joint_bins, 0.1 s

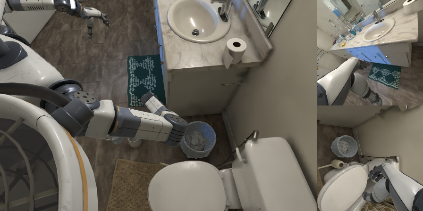R joints 45 38 -98 90 26 -88 85, 324 -254 772, -44 -39 -81, 87 -43 -26, 46, tips 15 16 125, 21 77 125, 4 77 125, -12 78 122, -27 80 109. L joints 76 82 -88 117 56 -53 47, 442 300 1023, 0 1 -100, -100 0 0, 96, tips 15 12 123, 21 -106 124, 4 -106 125, -13 -107 122, -28 -104 102. Torso joints 674. Camera 33 -455 1645, 36 33 -87, 64 -77 -3

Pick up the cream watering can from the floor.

134 127 118 125 126 126 133 122 128 128 128 128 128 128 128 128 128 128 128 128 128 128 128 128 128 128 128 128 128 128 255 128 128 128 128 128 128 128 128 128 128 128 128 128 128 128 128
